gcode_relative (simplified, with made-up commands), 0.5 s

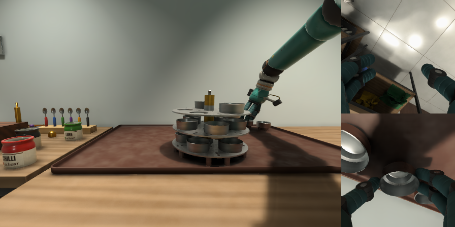R 384 -788 46, 36 -4 -93, 9 100 0, 49, tips 0 -33 145, 12 32 146, -12 33 147. L 456 357 176, 0 0 -100, 24 97 0, 66, tips 0 42 145, 12 -41 147, -12 -40 147. Base. Head -46 7. Camera 159 -67 159, 69 -71 -12, -72 -70 0

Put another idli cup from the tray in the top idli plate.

T1 G91 G1 X8.5 Y68.9 Z83.5 A0.4 B0.0 C7.8 S33.4
T1 M100 (thumb) 0.0 2.3 -0.1
T1 M100 (index) 0.0 -2.5 -0.3
T1 M100 (middle) 0.0 -1.3 -1.0
T2 G91 G1 X0.0 Y0.0 Z0.0 A0.0 B0.0 C0.0 S66.8
